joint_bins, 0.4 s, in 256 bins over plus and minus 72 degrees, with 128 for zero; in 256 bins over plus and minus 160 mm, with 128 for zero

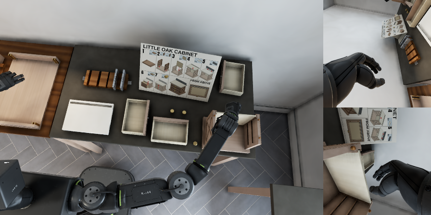R joints 76 80 -69 52 -97 42 125, 511 -754 1110, 13 -63 -76, 98 21 -1, 22, tips 12 22 105, 20 56 106, 5 57 105, -9 34 56, -18 33 50. L joints 79 85 -71 123 85 -29 -32, 521 268 1187, 71 0 -71, -36 87 -35, 21, tips 13 -22 105, 20 -56 105, 6 -56 105, -8 -34 55, -18 -33 50. Torso joints 786. Base. Camera 147 -434 2087, 33 3 -94, 12 -99 1

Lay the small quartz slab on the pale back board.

135 128 119 128 130 127 128 69 128 128 128 128 128 128 128 128 128 128 128 128 128 128 128 129 128 127 128 128 128 128 67 128 128 128 128 128 128 128 128 128 128 128 128 128 128 128 133 128 128 128
